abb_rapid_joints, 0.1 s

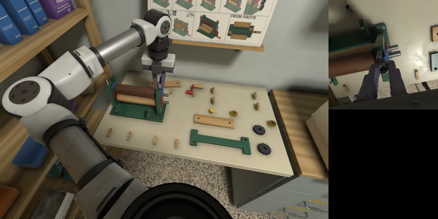R joints -65 99 81 100 80 97 -36, 727 123 183, 0 -1 -100, 0 -100 1, 18. Torso joints 677. Base. Head 10 50. Camera 246 14 604, 64 12 -76, 18 -98 0
MoveAbsJ [-65.2,98.6,81.2,100.4,79.6,96.9,-36.3], vmax, fine, tool0;
g_MoveTo 17.7;
Set_torso [676.8];
Set_base [0.0,0.0,0.0];
Set_head [10.5,49.8];

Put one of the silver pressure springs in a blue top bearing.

MoveAbsJ [-65.4,98.0,81.9,100.9,80.2,96.4,-36.5], vmax, fine, tool0;
g_MoveTo 0.0;
Set_base [-0.2,0.1,0.0];
Set_head [10.4,49.7];
